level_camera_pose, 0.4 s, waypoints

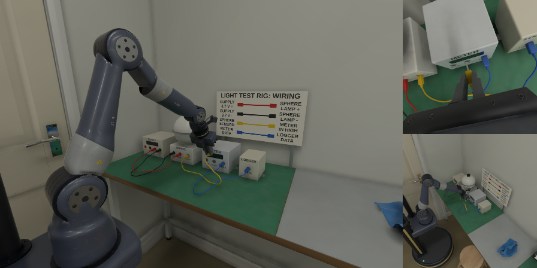R 31 296 826, 26 86 43, 85 1 -53, 12. Base. Camera 412, 0 24 97, 100 2 0
R508574457526586543585501447012 B500500500

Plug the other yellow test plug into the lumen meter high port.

R507584457526586543585501447000
